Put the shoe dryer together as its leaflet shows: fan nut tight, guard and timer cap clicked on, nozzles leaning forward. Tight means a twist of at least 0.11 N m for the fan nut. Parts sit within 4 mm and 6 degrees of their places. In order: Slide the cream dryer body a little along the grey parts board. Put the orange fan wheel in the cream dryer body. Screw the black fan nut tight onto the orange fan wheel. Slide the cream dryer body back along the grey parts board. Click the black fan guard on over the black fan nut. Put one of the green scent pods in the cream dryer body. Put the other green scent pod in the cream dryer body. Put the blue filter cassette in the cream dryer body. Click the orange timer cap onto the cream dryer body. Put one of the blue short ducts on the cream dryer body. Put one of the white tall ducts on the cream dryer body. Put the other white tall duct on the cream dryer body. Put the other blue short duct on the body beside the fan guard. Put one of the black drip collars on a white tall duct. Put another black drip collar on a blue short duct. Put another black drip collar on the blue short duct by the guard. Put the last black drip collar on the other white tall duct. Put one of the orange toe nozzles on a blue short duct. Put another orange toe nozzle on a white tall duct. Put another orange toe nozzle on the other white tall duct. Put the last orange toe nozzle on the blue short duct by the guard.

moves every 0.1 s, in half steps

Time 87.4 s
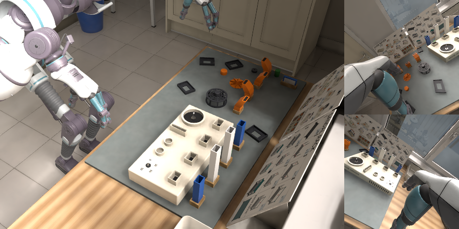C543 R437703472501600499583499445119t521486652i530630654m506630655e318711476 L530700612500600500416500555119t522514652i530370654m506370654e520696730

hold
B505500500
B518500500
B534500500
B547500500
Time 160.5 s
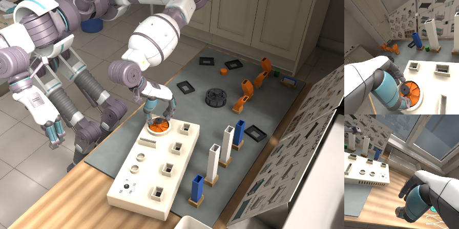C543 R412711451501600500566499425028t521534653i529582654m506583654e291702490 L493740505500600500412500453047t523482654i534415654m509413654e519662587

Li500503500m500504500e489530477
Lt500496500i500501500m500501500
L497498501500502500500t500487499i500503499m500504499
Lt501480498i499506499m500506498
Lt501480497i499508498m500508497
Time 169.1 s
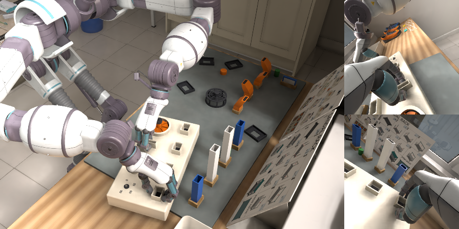C543 R493746428502600501595499468034t521531653i529587654m506584654e355691457 L482747480501600501532499595016t522460653i534423655m509423654e538683608

Rm500495500 Li500506500m500505500
Rt500503500i500496500m501500500 Lt500496500i500501500m500499500
Ri500496501m500501500 Lt500493498i499506498m500504498
Rt500503501 Lt502476491i498513495m499512495
Rt500499500i501499500 Lt505462482i496522491m498520490
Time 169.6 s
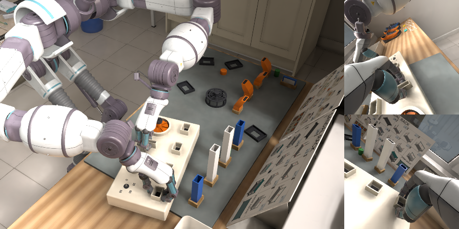C543 R493746428502600501595499468029t521533653i529582655m506584655e355691457 L482747480501600501532499595009t522456653i534426655m509426654e538684608

Rt501515496i500490497m500494498 Lt506458479i496524490m498521489
Rt503531489i500480493m500488496 Li496524490m498521489
Rt505543482i499472489m501485494
hold
Rt505542482i500471488m501485494 Lt506459479
R501496498 L502496501
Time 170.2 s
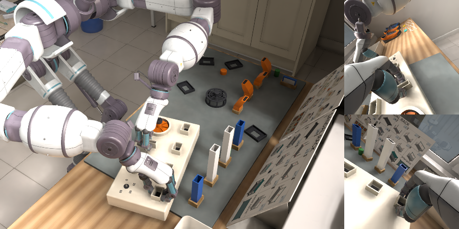C543 R493747428502600501595499468024t521536652i529581654m506581654e355691457 L482747480501600501532499595008t521455653i534426655m506426654e538684608

R501492498 L500492500
R502488501 L500488500
R501484503 L500484500
R501478503498500499500 L500480500
R499476502 L499478502
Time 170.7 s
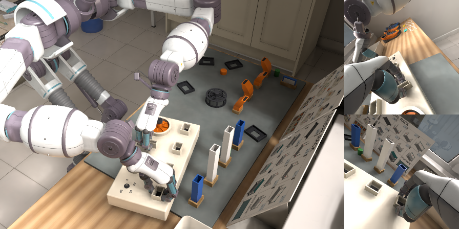C543 R493746427501600501595499468024t522536652i532580654m506581654e356691457 L482746480501600501532499595008t521455653i534427655m506426654e538683608

R498478504e497488501 L499476502
R496482503 L499478502
R497486501
L497484501501498498500
hold
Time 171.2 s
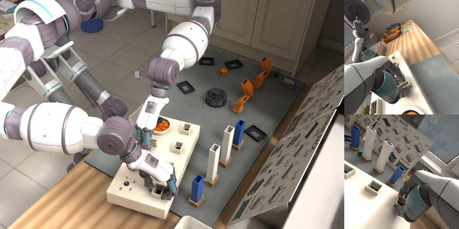C543 R493743427501600501595499468024t522536652i532581654m506581654e356689457 L483745480501600501532499595008t521455653i534427655m506427654e538683608

hold
R498490508 L501486507500502500500
R501490512501502498500 L507486513500504500500
R504492518501506498500 L514486521500506500500
R506492523498508499500 L522488527501508498500
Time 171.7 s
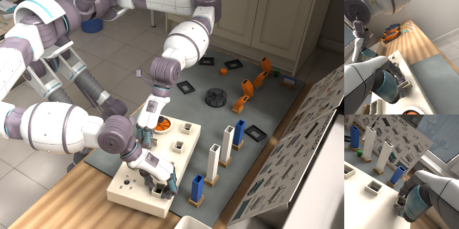C543 R493743428501600501594500466024t522536652i532580654m506581654e356689457 L484744482500600501534499594008t521455653i534427655m506427654e539683610

R508492529498510499500 L530488533501510498500
R510490534498510499500 L535488538500512500500e519504538
R510486538499512497500 L539476542498512499500e519502543
R511488541499514497500 L538476544500514500500t505458479i495524490e519508543
R513488540501514498500 L539480542500514500500e517508542
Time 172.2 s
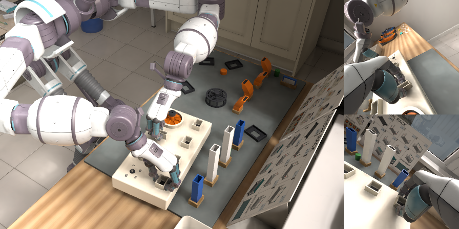C543 R496743435501600500590499457024t522537652i532581654m506581654e357688457 L492743489500600500542500591008t521455653i534427655m506427654e544686620

R512496539500512500500 L538488541500514500500e515514537
R512492535498510499500 L534482535501512498500e513506538
R507494535498510499500 L529486532501510498500e510504530
R504494527499508497500 L522486527499508497500e507500521
R503496521499506497500 L517488520499506497500e505500516
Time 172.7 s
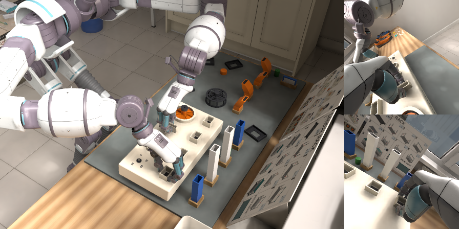C543 R499743445500600500585500447024t522537652i532581654m506582654e361688457 L501743499500600500553500585008t520455653i530427655m506427654e547691629

R502498514 L510490512501504498500e503498513
R499502511499502497500t505541483i497470488m500484494 L505494507e501498503
R499504506 L502498505e501498503
R497506505 L500500504e501500503
R499500502 L499498502e499498497
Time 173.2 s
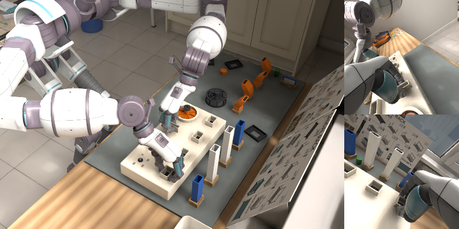C543 R500745447501600500584499445024t521537652i528581654m505581655e362689457 L503744501500600500555500584008t520455653i530427655m506426654e548692630

R497500501 L498498504e500498500
L501494503498500499500e500496500
L501492503e500494500
Le500494500
hold
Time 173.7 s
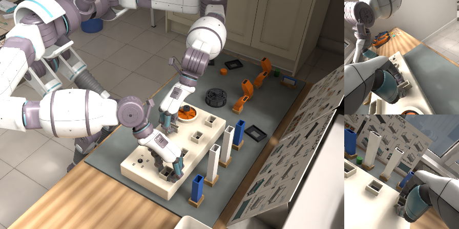C543 R500745447501600500584499445024t521536652i528580654m505581654e361689457 L503745501500600500555500583008t520455653i530427655m506426654e548693630

R500500500499502502500t505533488i501478492m501488495 L502504501t505467485i500520492m501516492
Rt502511497i500492498m500496499 L502502501t502488497i501506498m501506498
R500498500t500500499i500501500m500501500 Lt499500500i499500500m500499500
Rt500499500 L502498501t499501500i499499500
Ri500501500m500501500 Lm499499500
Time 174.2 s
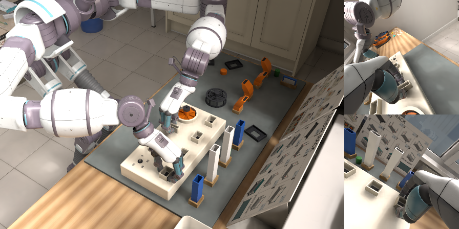C543 R500745447501600499583499445028t521533653i528582654m505582655e362689456 L503745501500600499555501584013t520458653i530424655m506424655e548693630

Ri500501500m500501500 Lt500500499i499499499
Rt500499500i499503500m500503500 Lt500502499i499498499m499498499
Rt500494500i500507500m500507500 Lt500508499i500494499m501493499
Rt501490500i501509500m500508500 Lt501512500i503490500m502488499
Rt501493500i502505500m500505500 Lt501509500i504493500m503491500
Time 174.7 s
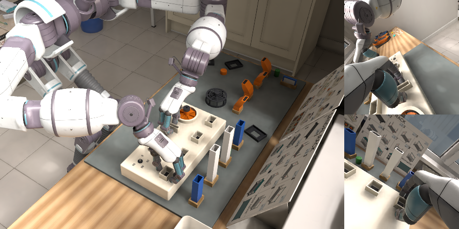C543 R500745447501600499583499445043t521526653i528590655m505590655e362689456 L503746501500600500555500584030t520466653i531417654m507415654e548693630

R500498500t501497500 L500498500t501504501i503497501m502497501e500490500
R500486500 L500486500i502501500m502502501
R500470500t500501500m501500500 L500470500
R497450501 L502452505502494501500
R492434498 L509438513500488500500m500501500
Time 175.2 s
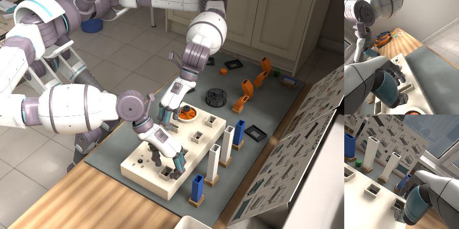C543 R499738447501600500583499445044t522525653i530590655m506591655e362687457 L504738501500600500553500585032t521468653i534417654m509416655e548689631

R477418488500504500500e480474504 L527434536500478500500e510452547
R456412480500506500500e465472507 L547444559500468500500e514448579
R436416472500508500500 L563456576500460500500e514452597
R421428465502508501500 L566468582500460500500e512462606
R411444458502510501500 L569482586500460500500e508476609
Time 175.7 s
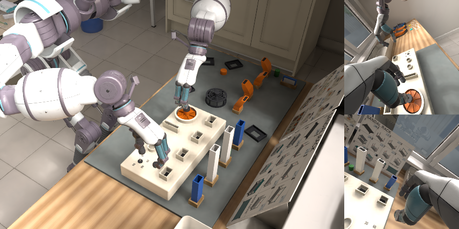C543 R484718440501600500580499440044t522526653i530590655m506591655e351683458 L517726518500600499524500597031t521468653i534416654m509416655e551678651

R409452454500510500500 L571488587500460500500e504482609
R404462454499510502500 L573498588502462501500e500492603
R402468454501508503500 L573504588502462501500e496496598
R401472453502508501500 L571514587502460501500e492498597
R399478452500510500500 L569518586501460498500e488500595
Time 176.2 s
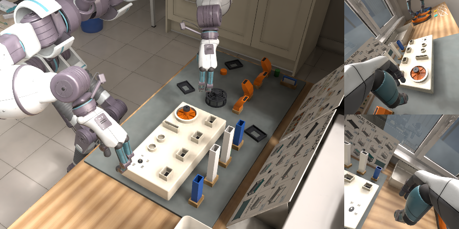C543 R459709428501600500575499433044t522526653i530590655m506591655e332685464 L536727541500600499488501599031t521468653i534416654m509416655e550676678

R396486453499510502500 L568532583501462498500e488508588
R398490454499510502500 L565544580501462498500
R408498456502510501500 L555558565502466501500
R419504460502510501500 L540566549502472501500
R437514469499508502500 L526562529501480498500
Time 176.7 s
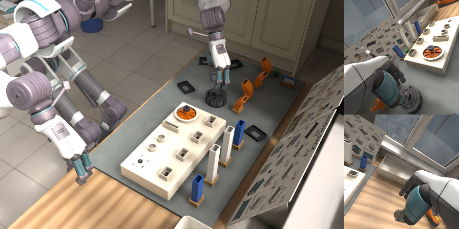C543 R435708417501600500568499427044t522526653i530590655m506591655e315690471 L550741558500600499459500591031t521468653i534416654m509416655e547681697

R455518478499508502500 L513552515501486498500e498514508
R477512488 L503530504
R493504496 L500510500
hold
hold
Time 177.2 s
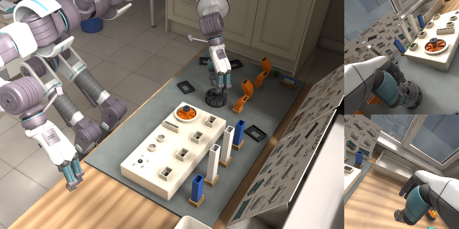C543 R431710415501600500566499425044t522526653i530590655m506591655e311691474 L551746559500600500456500590031t521468653i534416654m509416655e547683698

L502514501
L504530502502498501500
L504536502
L502528501
L500518500
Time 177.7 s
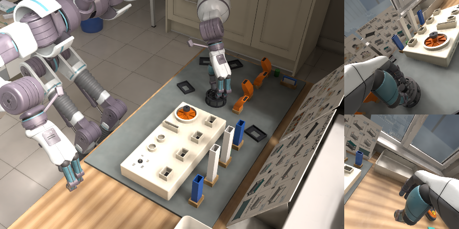C543 R431710415501600500566499425044t522526653i530590655m506591655e311691474 L551753560500600501455499589031t521468653i534417654m509416655e547686698

hold
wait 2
Lt500498500i500501500m500502500
Lt500495500i500504500m500505500
Lt500495500m500505500
Lt500495500i500504500m500505500
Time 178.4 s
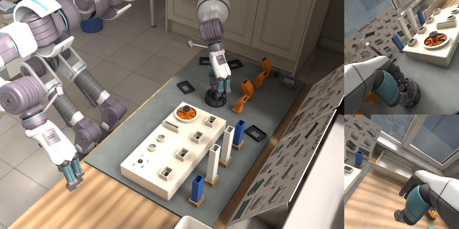C543 R431710415501600500566499425044t522526653i530590655m506591655e311691474 L551753559500600500455500589024t521464653i534419655m509420655e547687698

Lt500495500i500505500m500505500
Lt500495500i500505500m500505500
Lt500495500i500505500m500505500
Lt500501500i500506500m500502500
Lt501494498i500503499m500503498
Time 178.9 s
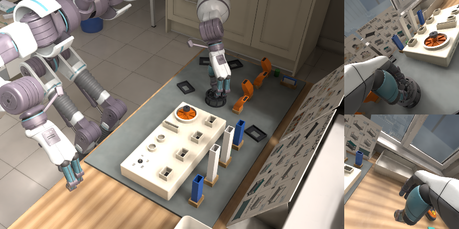C543 R431710415501600500566499425044t522526653i530590655m506591655e311691474 L551753559500600500455500589016t521461654i534423655m509425655e547687698

Lt502483495i499507497m499508496
Lt503472490i498511495m499512494
Lt503470488i497513495m499513494
L500498500t503471489i497514495
L498486499t503472490
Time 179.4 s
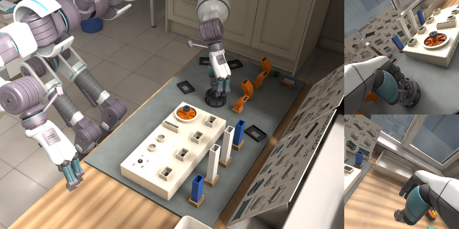C543 R431710415501600500566499425044t522526653i530590655m506591655e311691474 L551753560500600500455500589012t522458653i534424654m508427654e547687698

L498468499t503473490
L495446493e500470496
L487430485
L475420470
L464418455
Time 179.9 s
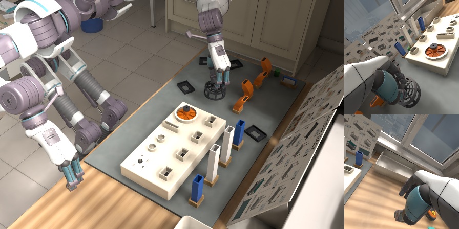C543 R431710415501600500566499425044t522526653i530590655m506591655e311692474 L548739557500600500455500589012t521458653i534424654m508427654e548680695

L453426443e508454435
L444436432e509454428
L436448426e508462417
L434460422e505466409
L433470420498502499500e501468404
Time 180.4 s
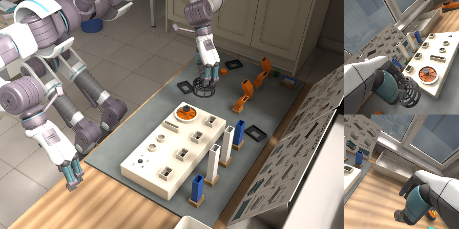C543 R431710415500600500566499425044t522526653i530590655m506591655e311692473 L534723539500600501455499589012t521458653i534424654m508427654e550670675

L433476420e497472403
L436490426e496484409
L444502434e494490414
L461518454
L476526472
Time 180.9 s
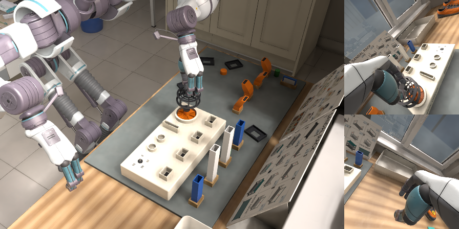C543 R431710415501600500566499425044t522526653i530590655m506591655e311691474 L519721521500600500456500590012t521458653i534424654m508427654e549666653

L491522491
hold
L500498500
hold
hold
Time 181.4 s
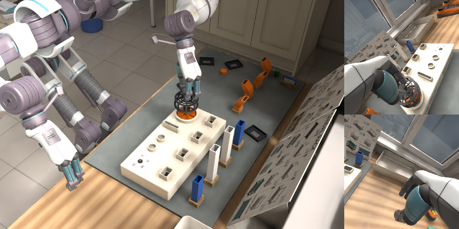C543 R431710415501600500566499425044t522526653i530590655m506591655e311691474 L517724520500600500456500590012t521458653i534424654m508427654e549667652

hold
L502508501499500497500
L502516501
L500524500499500497500
L500526500
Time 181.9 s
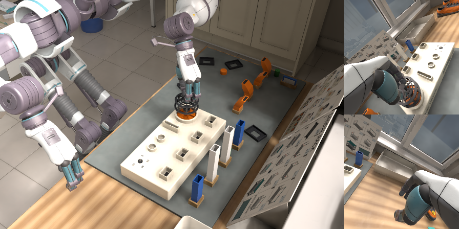C543 R431710415501600500566499425044t522526653i530590655m506591655e311691474 L518727520502600499456502590012t521458653i534424654m508427654e549669651

L500524500
L502520501e500502500
L502518501
L500518500
L498518499t502473490m500512495
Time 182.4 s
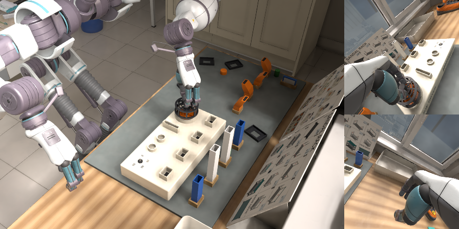C543 R431710415501600500566499425044t522526653i530590655m506591655e312692473 L518732520502600499456502590012t521458653i534424654m508427654e550671651

L500520500
L500520500
L500522500
L500528500
L500532500t503472489m499513494
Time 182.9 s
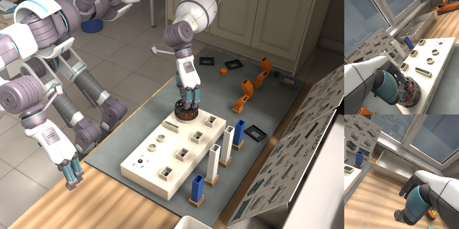C543 R431710415501600500567499425044t522526653i530590655m506591655e312692473 L518734520503600498456503590012t521458653i534424654m509427654e550673651

L500534500
L500532500
L500522500
L500510500
L498502499
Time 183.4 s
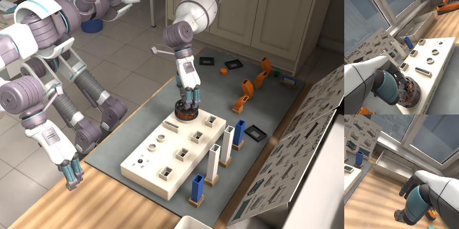C543 R431710415501600500566499425044t522526653i530590655m506591655e312692473 L518734520502600498455503589012t521458653i534424654m508427654e550673651

L498496499e498488499
L498494499
hold
L500494500
hold
hold
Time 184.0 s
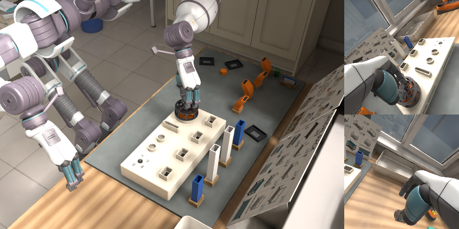C543 R431710415500600500566499425044t522526653i530590655m506591655e311691474 L518734520502600499456502590012t521458653i534424654m508427654e550672651

L498492499t502486496i499507498m500507497
Lt500499500i500501500m500501500
Lt500501500i500499500m500499500
hold
Lt500500499i500499499m500499499
L500496500i500499500m500499500
